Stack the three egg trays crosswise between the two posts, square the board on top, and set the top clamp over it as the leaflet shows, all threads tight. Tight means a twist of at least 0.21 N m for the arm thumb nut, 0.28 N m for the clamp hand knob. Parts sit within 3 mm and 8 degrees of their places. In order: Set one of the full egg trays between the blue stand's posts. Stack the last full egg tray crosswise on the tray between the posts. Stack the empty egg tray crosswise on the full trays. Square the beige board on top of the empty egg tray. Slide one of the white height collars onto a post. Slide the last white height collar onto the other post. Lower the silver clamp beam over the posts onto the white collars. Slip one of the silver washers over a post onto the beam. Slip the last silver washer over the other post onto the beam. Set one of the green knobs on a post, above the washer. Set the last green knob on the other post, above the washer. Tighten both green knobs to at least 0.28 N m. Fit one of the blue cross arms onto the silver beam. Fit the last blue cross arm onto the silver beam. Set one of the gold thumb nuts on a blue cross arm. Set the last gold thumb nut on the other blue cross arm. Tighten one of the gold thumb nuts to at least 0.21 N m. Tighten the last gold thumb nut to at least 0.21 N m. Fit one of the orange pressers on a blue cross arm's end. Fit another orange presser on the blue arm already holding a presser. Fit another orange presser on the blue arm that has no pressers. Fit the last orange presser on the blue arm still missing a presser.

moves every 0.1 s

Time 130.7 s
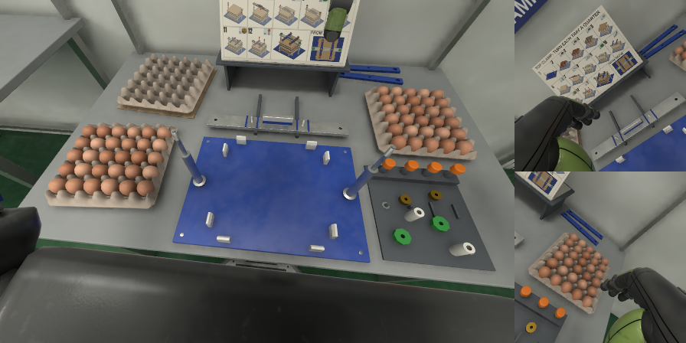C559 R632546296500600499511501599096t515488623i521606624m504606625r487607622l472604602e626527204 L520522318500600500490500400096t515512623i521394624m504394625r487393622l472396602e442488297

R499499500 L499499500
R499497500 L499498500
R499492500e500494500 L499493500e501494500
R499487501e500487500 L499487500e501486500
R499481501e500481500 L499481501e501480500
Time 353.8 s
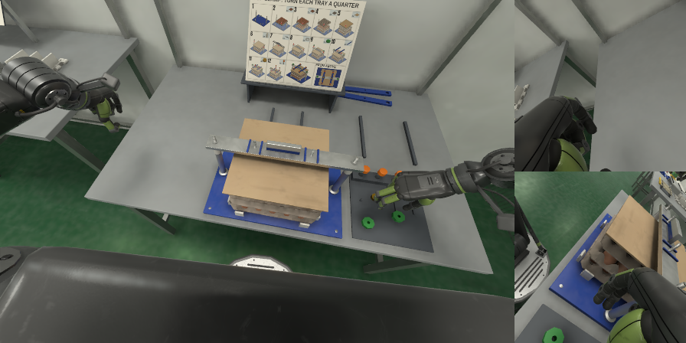C559 R597635301500600500401500514052t515514624i523580625m506581626r490540566l479540559e636553235 L404605356500600500523500403028t516483607i516423608m507457574r490460566l479460559e371556265

R502563497500489500500t500506499i500497500m500497499r500500499e496519534
R500556499500490500500t500499500i500501500m500499500r500500501
R500545500501493500500i500501500
R499533498500496500500r500500501
R500520499t500499500
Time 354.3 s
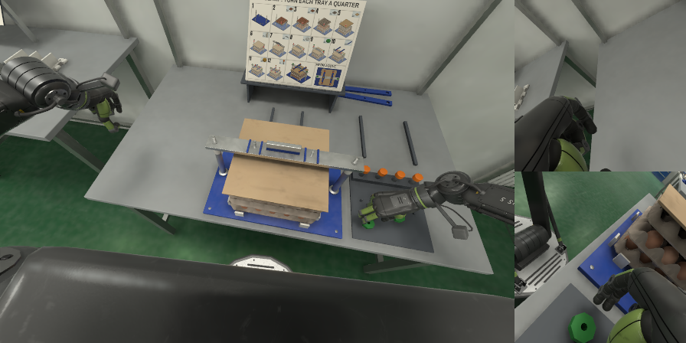C559 R597660300500600499400500501051t515514624i523580625m506580625r490540566l479540559e633563249 L404604356500600500523500403028t516483607i516423608m507457574r490460566l479460559e371556265

R500508499
R500502499
hold
L500499499
R500500499501500500500
R499506499
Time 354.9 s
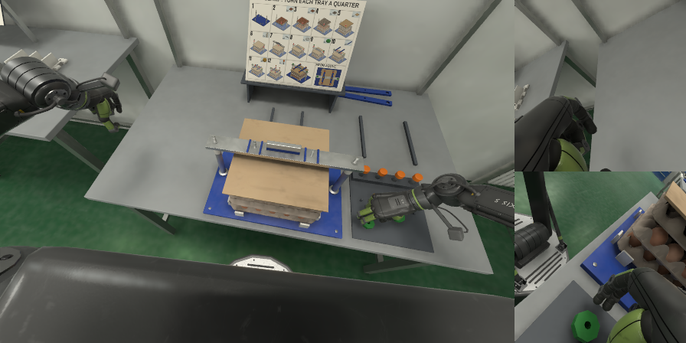C559 R597662300500600500400500501051t515514624i523580625m506580625r490540566l479540559e633564250 L404604356500600500523500403028t516483607i516423608m507457574r490460566l479460559e371556265

R499512499501500501500
R499515499
R500513499
hold
hold
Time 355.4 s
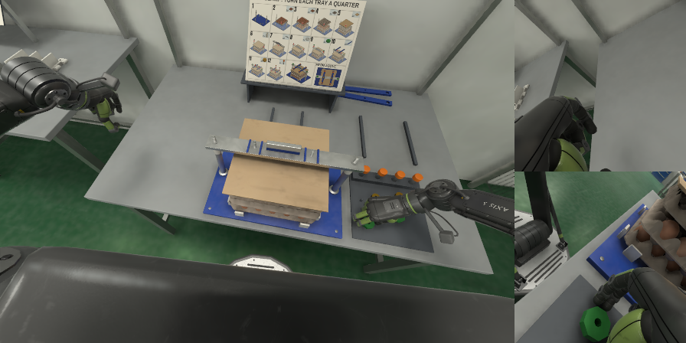C559 R597668300499600500400499501051t515514624i523580625m506580625r490540566l479540559e631567252 L404604356500600500523500403028t516483607i516423608m507457574r490460566l479460559e371556265

R500499500
hold
Rt500509500i500492500m500491500
R500499499t500512500i500488500m500488500
Rt500508500i500492500m500492500
Rt500506499i500497499m500497499r500500499
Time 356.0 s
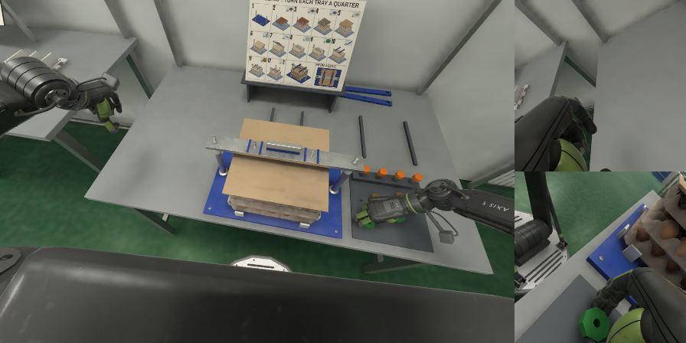C559 R597668300500600501400500501034t515522625i524571626m506570626r490540566l479540559e631567253 L404604356500600500523500403028t516483607i516423608m507457574r490460566l479460559e371556265

Rt501514497i499495499m500495498r500500497l500500498
Rt502521494i499491497m500491496
Ri499490498r500500497l500500497
Rt502520495i499488497m499489496r500500497
R500497499t502519495m499490497r500500497l501501498
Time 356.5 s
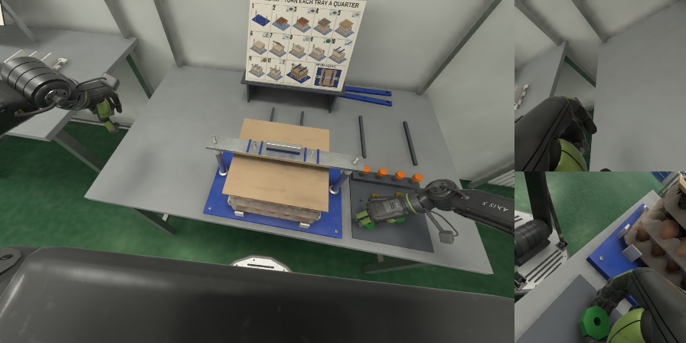C559 R597668300499600501400499501030t515525624i524571625m506569625r490540562l479540556e631567253 L404604356500600500523500403028t516483607i516423608m507457574r490460566l479460559e371556265

R500489499r500500497l501501498
R501479499r500500497l500501498
R501466499500499500500
R501453499500498500500r500501497l500500498
R501442499500498500500
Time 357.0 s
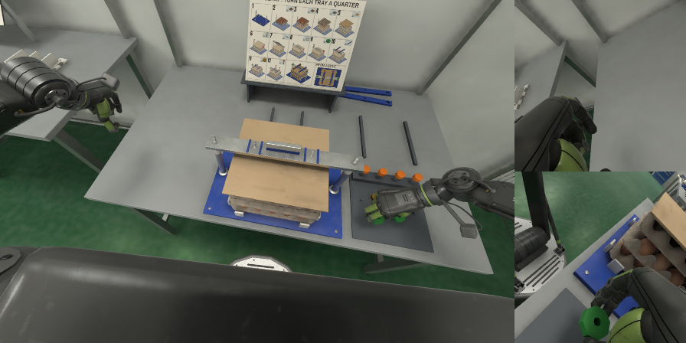C559 R597651300499600501400499499030t515524624i524571625m506569625r490541558l479541553e634560247 L404604356500600500523500403028t516483607i516423608m507457574r490460566l479460559e371556265

R501435498500497500500l500501498
R501431498500497500500
R500431499500497500500r499501499
R499432500499496500500
R495432501499496500500
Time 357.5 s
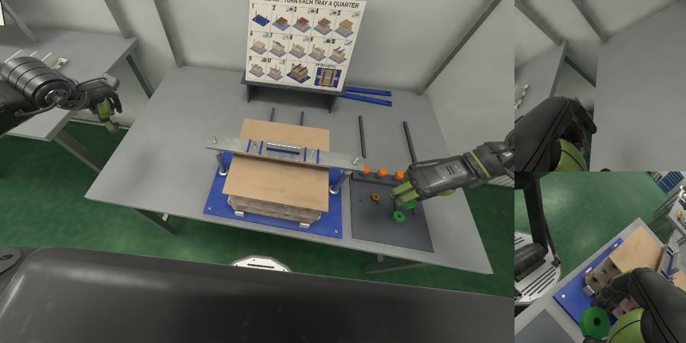C559 R597614300500600501400500493030t515524624i524571625m506569625r490542556l478542551e636551235 L404604356500600500523500403028t516483607i516423608m507457574r490460566l479460559e371556265

R484435506499496500500r500502499l500500499
R471444512499496500500
R455459519500495500500e497495537 Le500500501
R444476523500496500500
R439492526500496500500
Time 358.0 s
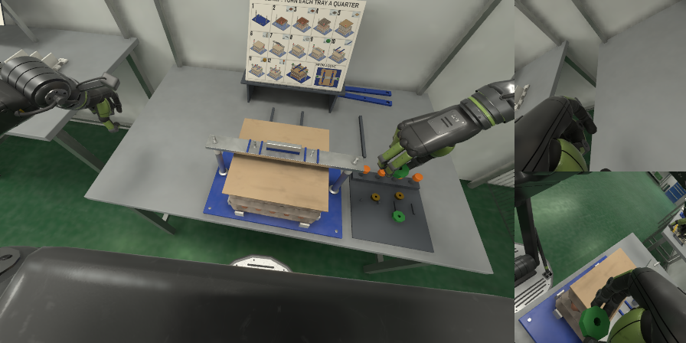C559 R575592310500600501401500485030t515524624i524571625m506569625r490543556l478542551e635548249 L404604356500600500523500403028t516483607i516423608m507457574r490460566l479460559e371556265

R437502526500496501500
R438507526500497501500
R438508526500497501500e472501557
R438509526501497501500e466500555
R437509526501497501500
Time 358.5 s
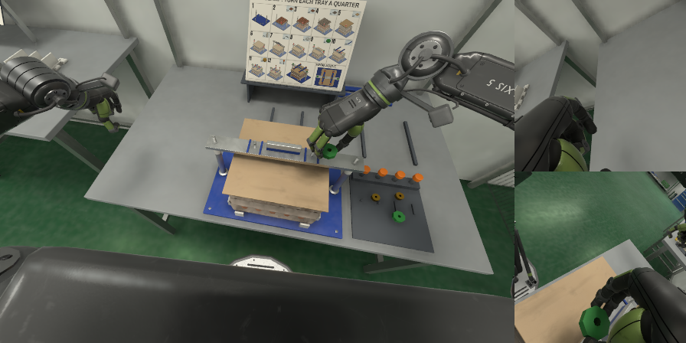C559 R541596324500600500402500479030t515524624i524571625m506569625r490543556l478542551e621549280 L404604356500600500524500403028t516483607i516423608m507457574r490460566l479460559e371556264

R438509526501498501500
R439509526501498501500
R438509526501497501500
R438509526501497500500
R439509526501497500500
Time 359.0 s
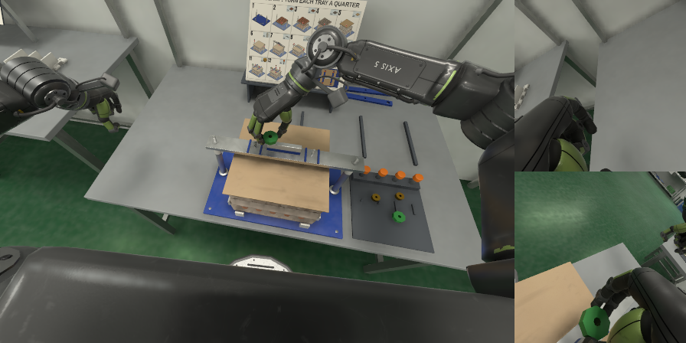C559 R508601339500600500404500473030t515524624i524570625m506569625r490543556l478542551e594551303 L404604355500600500523500403028t516483607i516423608m507457574r490460566l479460559e371555264

R439509527501497501500
R439508527501497501500
R441508525501497501500
R448508522501497501500i498488497m500492498
R456507519501498501500
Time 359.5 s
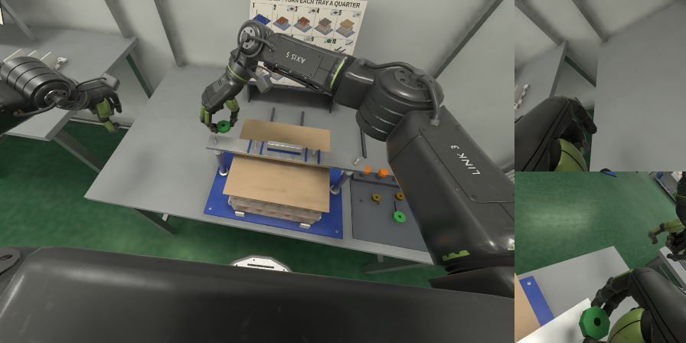C559 R477606353500600500405500468030t515524624i524571625m506569625r490543556l478542551e556554312 L404605355500600500524500403028t516483607i516423608m507457574r490460566l479460559e372555264

R468504514
R481503508501499500500
R493501504
hold
hold
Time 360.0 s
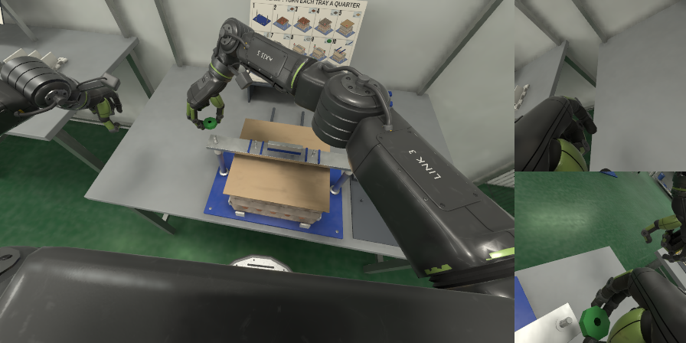C559 R469607357500600500406500467030t515524624i524571625m506569625r490543556l478542551e537554309 L404604355500600500523500403028t516483607i516423608m507457574r490460566l479460559e372556264

hold
hold
hold
R501499497
R502499496
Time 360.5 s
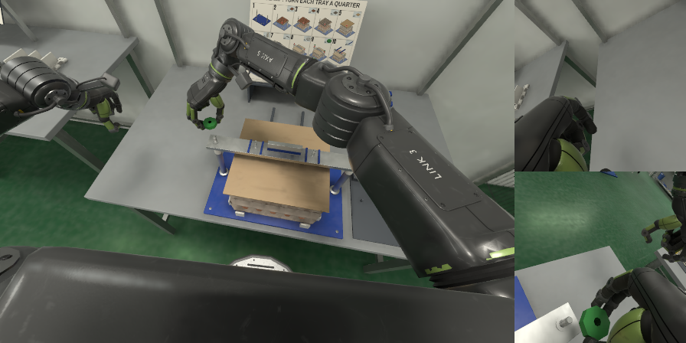C559 R469607356500600501406500467030t515524624i524571625m506569625r490543556l478542551e538554310 L404604355500600500523500403028t516483607i516423608m507457574r490460566l479460559e372556264

hold
hold
hold
hold
R502500495
R504503492
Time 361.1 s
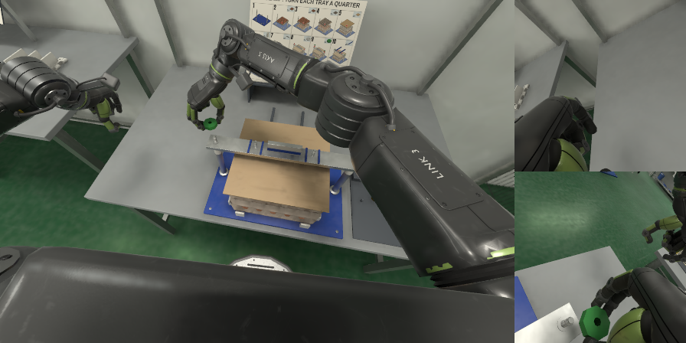C559 R469607356500600501406500467030t515524624i524571625m506569625r490543556l478542551e539555310 L404604355500600500523500403028t516483607i516423608m507457574r490460566l479460559e372556264

R506505490500500501500
R506506489499500501500
R506506489
R504505491
R501503495
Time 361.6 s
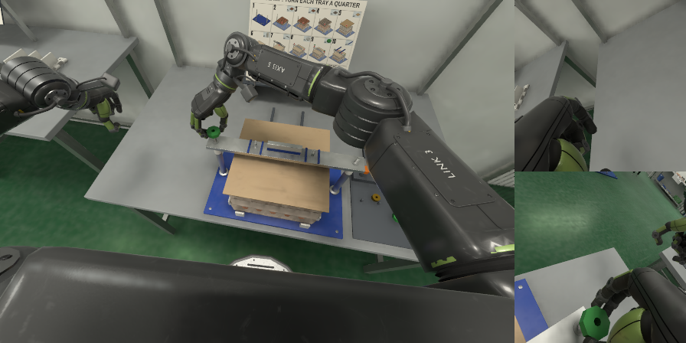C559 R471611351499600500406499467030t515524624i524571625m506569625r490543556l478542551e547557311 L404604355500600500523500403028t516483607i516423608m507457574r490460566l479460559e372556264

R499503498
R498503500
R499502500
R500502499
R501503498
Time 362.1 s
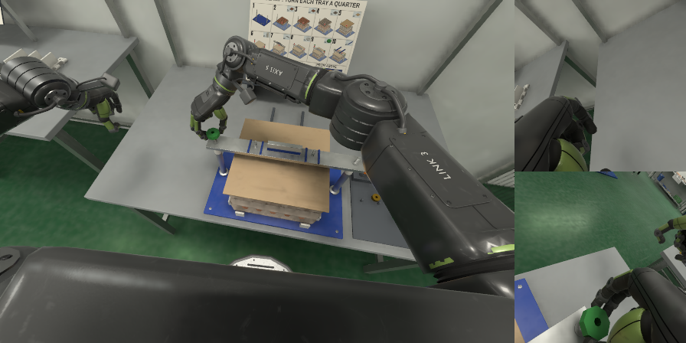C559 R470613352499600500406499467030t515524624i523570625m506569625r490543556l478542551e546558311 L404604355500600500523500403028t516483607i516423608m507457574r490460566l479460559e372556264

R501503498
hold
hold
hold
R501502498
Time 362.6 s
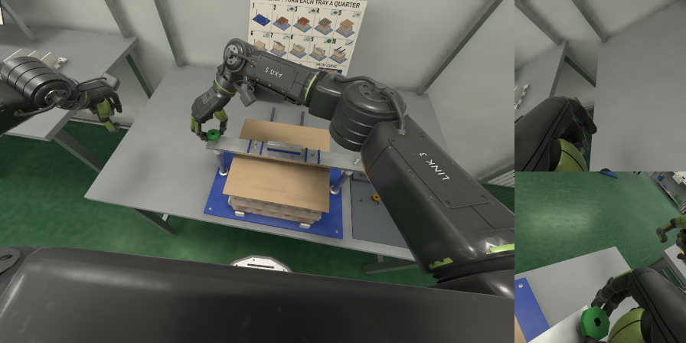C559 R471614351499600500406499467030t515524624i523570625m506569625r490543556l478542551e546559311 L404604355500600500523500403028t516483607i516423608m507457574r490460566l479460559e372556264

R501506498501500501500
R500508498
R500507498501503500500
R500504499501515500500
R500500499501527500500
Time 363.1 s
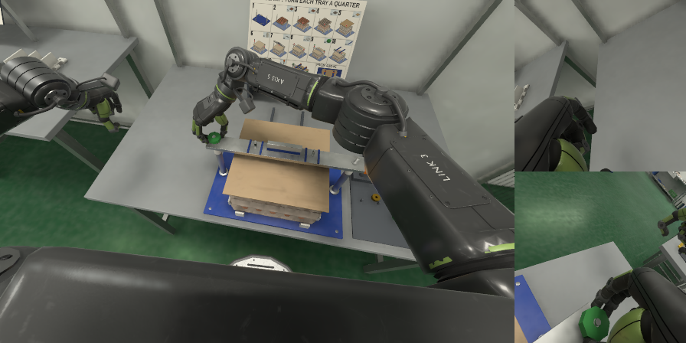C559 R470617352499600501403499475030t515523624i524569625m506567625r490543556l478542551e549560311 L404604355500600500523500403028t516483607i516423608m507457574r490460566l479460559e372556264

R501501499501534500500t502522494m501495498
R500501499500533501500e522486502
R500500499500521501500
hold
hold
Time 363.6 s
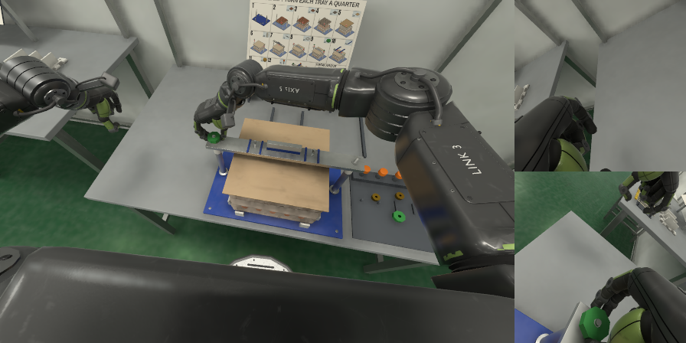C559 R470617352500600502402499518030t513524624i524569625m507568625r490543556l478542551e559554313 L404604356500600500523500403028t516483607i516423608m507457574r490460566l479460559e371556264

Rt505521494
hold
Lt501502503i500497505m499500504
Lt502509512i501488514m498495522
Lt501519516i503478516m498472544
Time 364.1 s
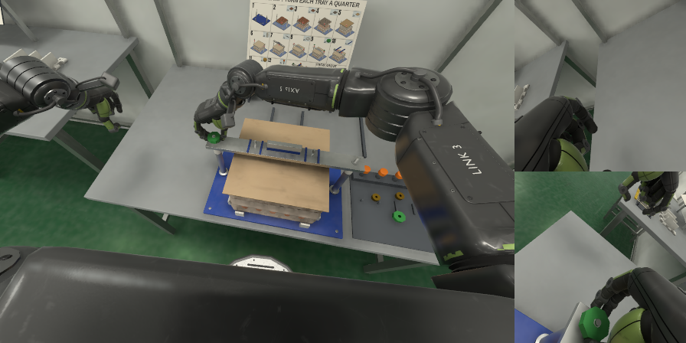C559 R470617352500600502402499518030t514523624i524569625m507568624r490543556l478542551e559554312 L404604356500600500523500403033t517485611i516419614m505457581r490460566l479460559e372556264

Lt497525512i505477510m501448544
Lt499519505m503447528
Lt500511500i503498501m501466508
Rt505522495i498490498 Lt500504499i503498500m500482500
Lt499502500
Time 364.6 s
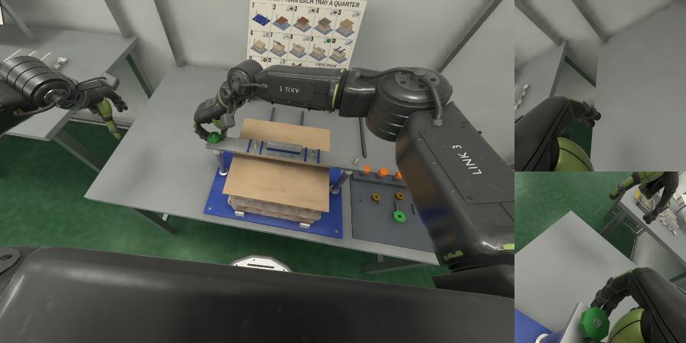C559 R470617352500600502402499518030t514523624i524569625m507568624r490543556l478542551e559554312 L404604356500600500523500403096t516511623i522396625m507399625r490460566l479460559e371556264

hold
Lm500498500
hold
hold
Rt504517496i499492498m500496499 L504499499500494500500t500495501i500508501m500507500
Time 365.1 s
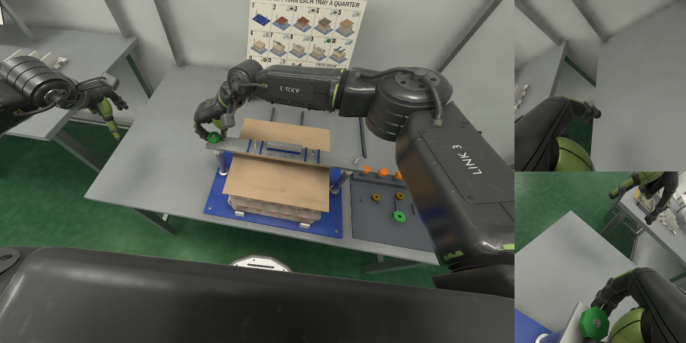C559 R471617352500600502402499518030t515523624i523569625m507568624r490543556l478542551e559554312 L404604356500600500525500403096t515512623i523394624m506394625r490460566l479460559e372556264

Rt501506499i500497500m500499500 L508499498500486500500t500489501i500515501m500513500
Rt500499500i500501500m500501500 L513499498500476500500t500487501i500514501m500513500
R500498498t500497500i500503500m500503500 L517499498500467500500t500487500i501512500m500513500
R500492498t500496500i500506500m500506500 L521498498500460501500t500488500i501512500m500512500
R501485499t501492500i500510500m500511500r500498504l501498504 L522498498500458501500t500488500i500510500m500512500
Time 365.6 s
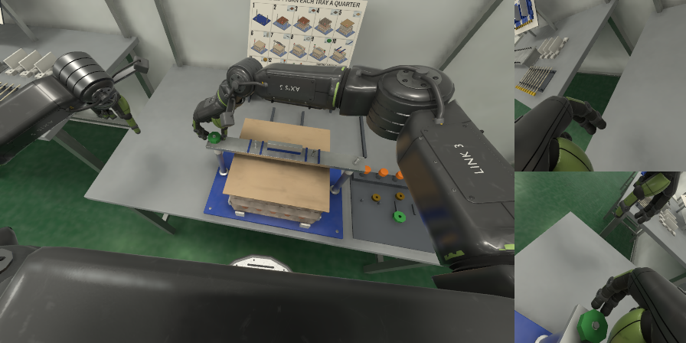C559 R470615351500600502402499518040t514518624i524573625m507572625r490543556l478542551e559553312 L413604355501600500573500431063t515493624i524416625m506414625r490460566l479460559e379567277

R501481499500499500500t501492499l500499503 L520498497500465501500t500494500i500501500m500502500e528516540
R502481498500497500500t501495500r500498507l501498506 L515499497499474500500t500496500i500502500m500504500e518497529
R501482498500496500500t500499500l500499503 L513498498499478500500i500502500m500501500e512479526
R501482498500497500500t500501500r500500502l500500502 L512499498499479500500t499500500i500501500m500501500e510466525
R509479497500493500500t500502500r500500502l500500502 L513499498500477500500t500498500i500501500m500501500e513460526
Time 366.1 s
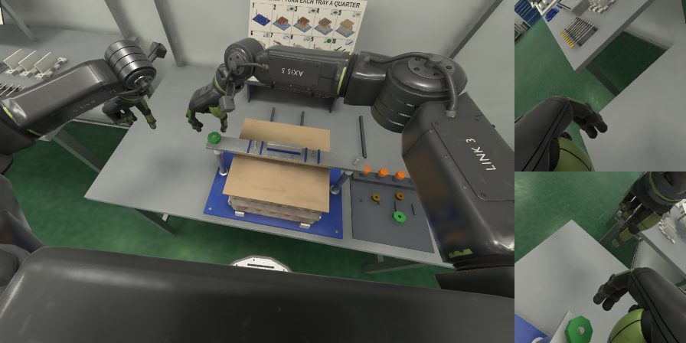C559 R471605351499600502401499512052t515513624i524580625m507580625r490541563l478540556e560549312 L420605354500600500596500473054t515488624i524420626m506418625r490460566l479460559e388563294

R520477494500486500500r500500502 L514499498500473500500t500499500e518459527
R526477492500483500500 L515498497499471500500t500497500i500502500
R537483489500480500500r500500502l501500502 L517498497499466500500t500493500i500504500m500504500r500499498l500500498
R553492484500477500500 L520499497500460500500t500499500i499500500m500501500r500499500l500501500
R564500481499475500500r500499501 L523498497500456501500t500501500i500499500r500500501e535473525
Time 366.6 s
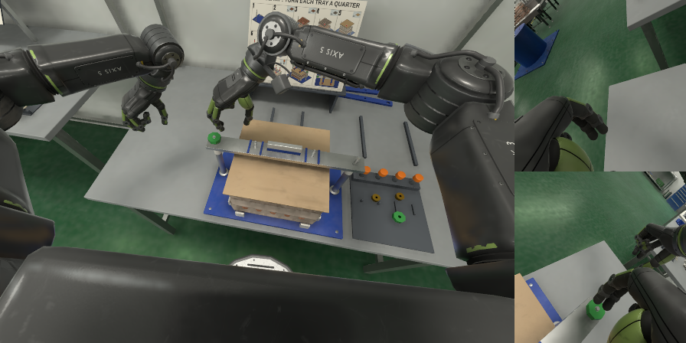C559 R491598345499600502403499476051t515514624i524580625m507580625r490541566l479539559e573549311 L429605353500600501593500537047t515483624i523422626m506421625r490459565l479461559e400546307

R567505480499476500500 L525498496499455500500e534476521
R566507481499477499500 L524498497500455500500t500502500e531480516
R565507480499477499500 L522499497500455500500e523492511
R565507480499476499500 L522499497500455499500e515504508
R565507480499476499500 L523500496500455499500
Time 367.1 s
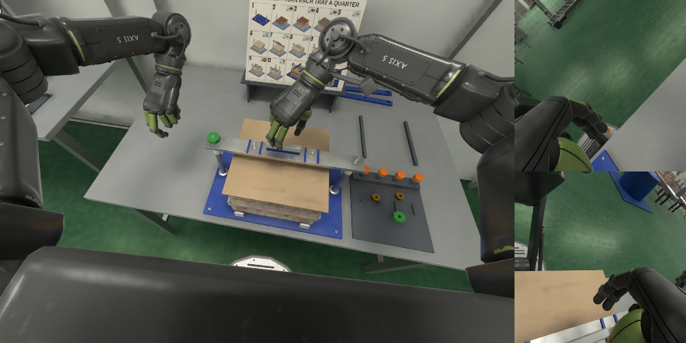C559 R526601335498600502423499437051t515514624i524580625m507580625r490540566l479539560e594553302 L441604352500600501533500594050t515486624i524421626m506420625r490460566l479461559e413538315

R566508481499477499500 L523499496500454499500
R565507481500477499500 L523499496500455499500
R567508480500476498500 L523499496500454499500
R566508481499477498500 L523500496500455499500
R565508481499477499500 L523500496500455500500e481501489
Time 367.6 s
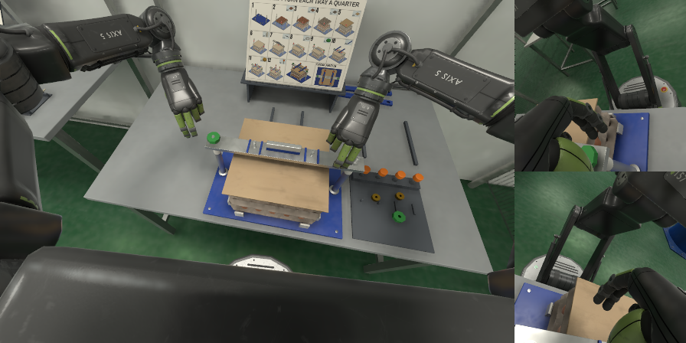C559 R561605325498600501456500410051t515514624i524580625m507580625r490540566l479539560e611554291 L454604351499600500450500587050t515486624i524421626m506420625r490460566l479461559e409542313

R565507481499477499500e523490477 L523499496500455500500e478498486
R566507481499477498500e521478478 L523499496501455499500e475498483
R567507480500476498500e519474478 L522499496501454499500e475495481
R566508480500476498500e517484477 L521499496501456499500
R566510481500476499500e517494474 L520499496501460499500
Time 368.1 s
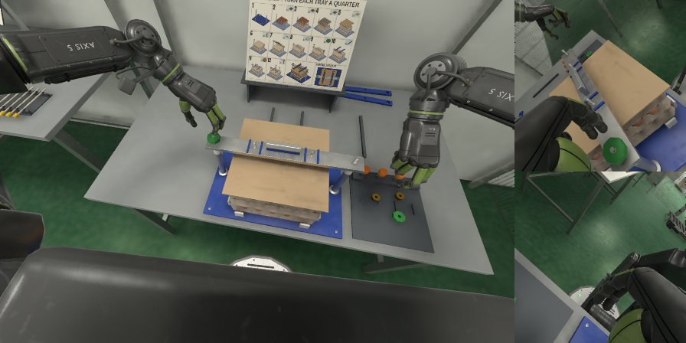C559 R596610315498600501499501400051t515514624i524580625m507580625r490540566l479539560e623546277 L466604350499600499402499521050t515486624i524420626m506420625r490460566l479461559e397539305

R563516482500475499500 L515504497501472499500
R561525483500473498500 L508511498501485499500
R550538486500471498500 L502511499
R538550489500470498500 L500506499
R523560493500472498500
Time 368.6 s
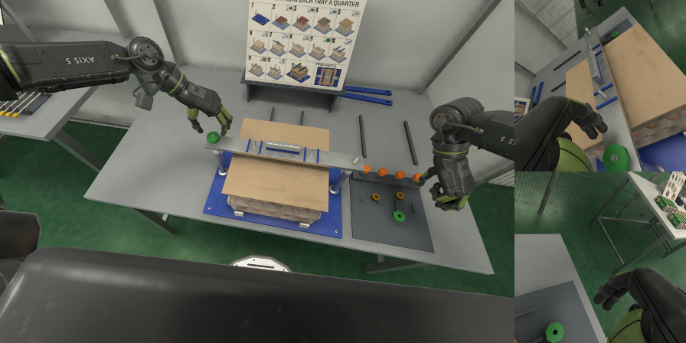C559 R622629307499600500549500413051t515514624i524580625m507580625r490540566l479539560e629550265 L469608351500600500400500501050t515486624i524420626m506420625r490460566l479461559e394538303

R510565497500474499500 L499499498
R502562499501477499500
R499556499501481499500e490518515
R499545499501486499500
R499530500501493499500
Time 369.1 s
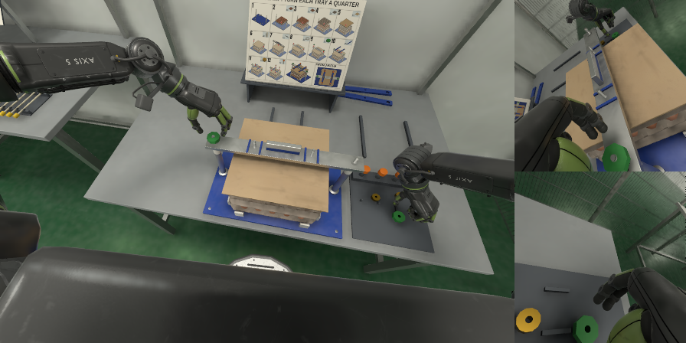C559 R624659307500600499575500434051t515514624i524580625m507580625r490540566l479539560e625560271 L469608350500600500400500502050t515486624i524420626m506420625r490460566l479461559e394539303

R499516499
R500506499501499500500
hold
hold
hold
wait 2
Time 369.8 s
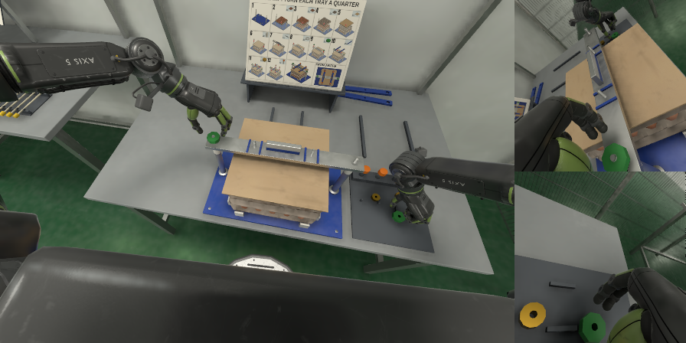C559 R624662307500600500576500435051t515514624i524580625m507580625r490540566l479539560e624563272 L469608350500600500400500502050t515486624i524420626m506420625r490460566l479461559e394539303

R498498500 L499499499
L498499499
R498499500
R499499500
hold
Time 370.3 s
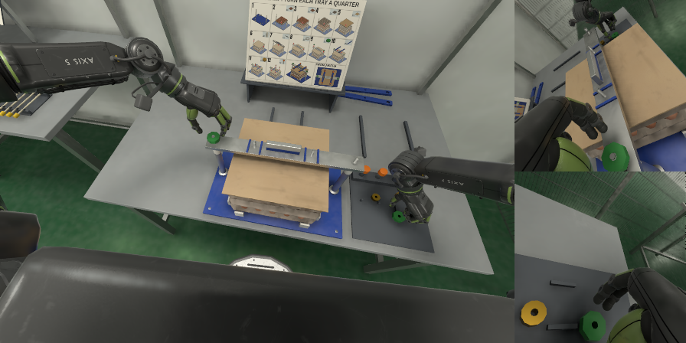C559 R624661307500600500576500435051t515514624i524580625m507580625r490540566l479539560e624563273 L468608350500600500400500502050t515486624i524420626m506420625r490460566l479461559e394539303

R500500499 L500501499t500499500
R499504495 L500506499500499500500t500495500i500503500m500502500r500500499l500499499
R499508491 L500512500t500497500m500503500l500499500
R499512492499500500500 L499514500t500496500m500502500
R500513497 L499513499t500501500m500501500l500500501
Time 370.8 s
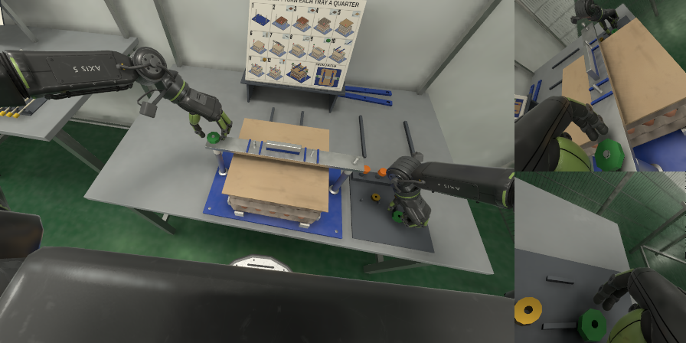C559 R623666305500600499576500435051t515514624i524580625m507580625r490540566l479539560e623564273 L468613351500600500400500501044t515482624i524423626m506423625r490460566l479461559e395541303

R499508499 L499508499t500501500r500500501
hold
hold
R500499499
Rt500506500i500494500m499495500 L500499499
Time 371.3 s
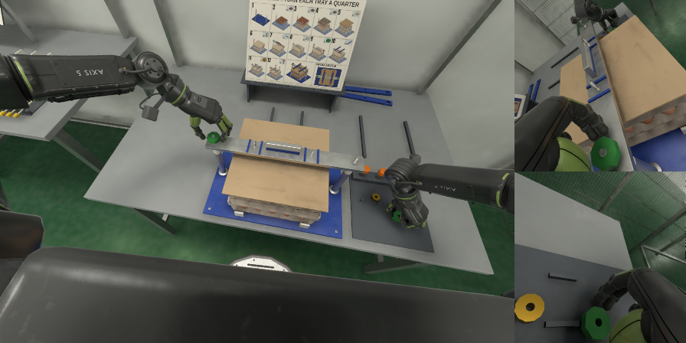C559 R623667305500600499576500435051t515514624i524580625m507580625r490540566l479539560e623566273 L468615351500600500400500501045t515483624i524423626m506423625r490460566l478461560e395542304

Rt500512500i500488500m499489500
Rt500512500i500488500m500489500
Rt500502500i500499500m500499500
Rt501508498i499498499m500498499r500500498l500500498
Rt501517496i499494498m500494498r500500497
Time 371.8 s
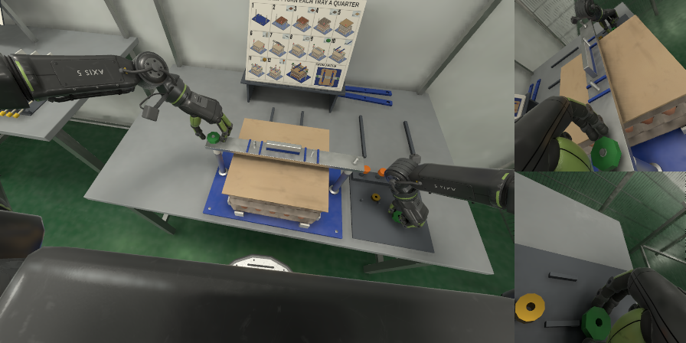C559 R623667305500600499576500435034t515523624i523572625m506572625r490540565l479539559e623566273 L468615351500600500400500501045t515483624i524423626m506423625r490460566l478461560e395542304

Rt502520495i499491498m500491497l501500497
Rt501518495i499491498r500500497
R500497499t501519495i499488498m500489497r500500497l501500498
R500491499l500500498
R498483500501498500500r500500497l500500498
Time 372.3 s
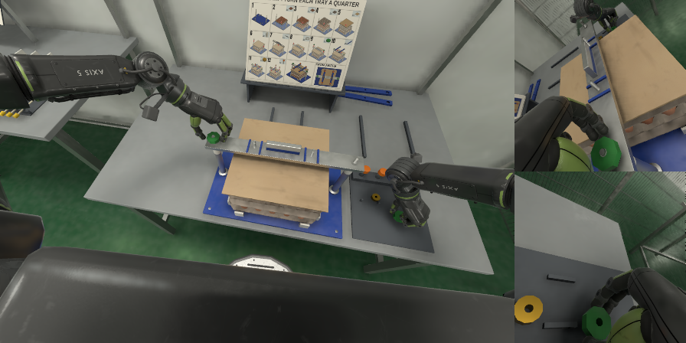C559 R623665305500600499576500436031t515525624i524570625m507571625r490540561l479540555e623565273 L468615351500600500400500501045t515483624i524423626m506423625r490460566l478461560e395542304

R491474505501487500500
R483468510500474500500t502519495r500501497l500501498
R477463514500464500500t502517496i498491498m499491498l500501498
R473461515500459500500t502520495i498490498m499490497l500501498
R472460516500457499500r499501499l500501498
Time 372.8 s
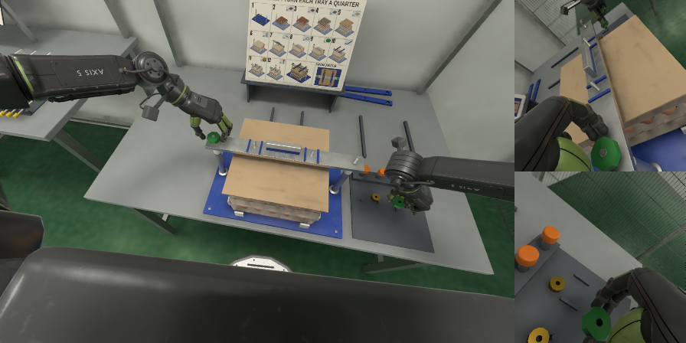C559 R612647312500600499599500489031t515524624i524570625m506571625r490541557l479541552e627556269 L468615351500600500400500501045t515483624i524423626m506423625r490460566l478461560e395542304

R472460516500457500500e505480492
R472461516500457500500i499490497r500501499l500501499e507485486
R472461516500457500500e509489481
R472460516500456500500
R472460517500456500500r499501499
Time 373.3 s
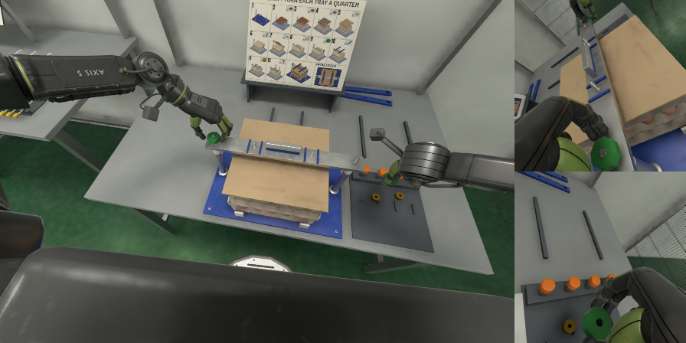C559 R597626321500600499576500565031t515524624i524570625m506571625r490542556l478542551e631548260 L468615351500600500400500501045t515483624i524423626m506423625r490460566l478461560e395542304

R472461516500457500500
R471460516500456501500
R472461516500456501500
R473464515500456500500e501488492
R477475513500459500500e500490497
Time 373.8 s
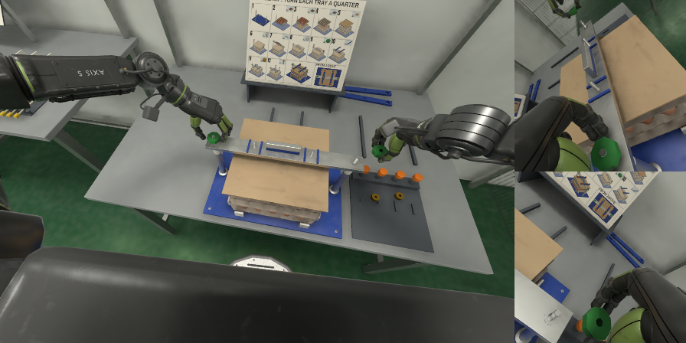C559 R582606331501600500504500600031t515524624i524570625m506571625r489542556l478542551e633542252 L468615351500600500400500501045t515483624i524423626m506423625r490460566l478461560e395542304

R483488510500463501500e500494499
R491502505500471501500
R497511501500481501500
R500511499500491501500
hold
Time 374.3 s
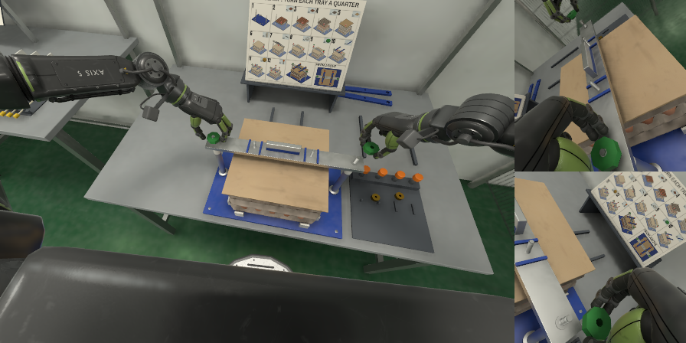C559 R579608333500600500466500594031t515524624i524570625m506571625r489542556l478542551e633541252 L468615351500600500400500501045t515483624i524423626m506423625r490460566l478461560e395542304

Rt502513497i499493499m500493498r500501500
hold
hold
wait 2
R499499498
hold
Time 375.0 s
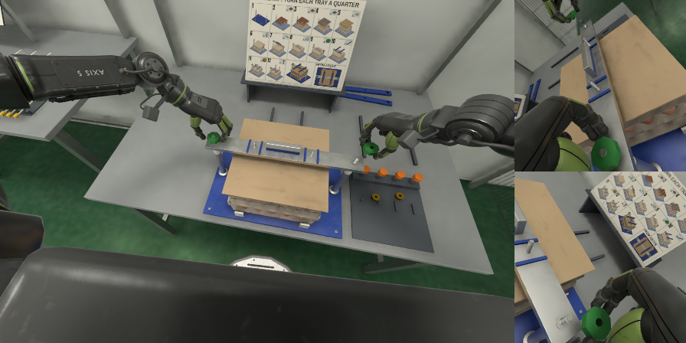C559 R579608333500600500467500594032t516524624i524571625m506571625r490543556l478542551e633541252 L468615351500600500400500501045t515483624i524423626m506423625r490460566l478461560e395542304

hold
R500499499
hold
R498500498
R494501496
R490502494
R488502493
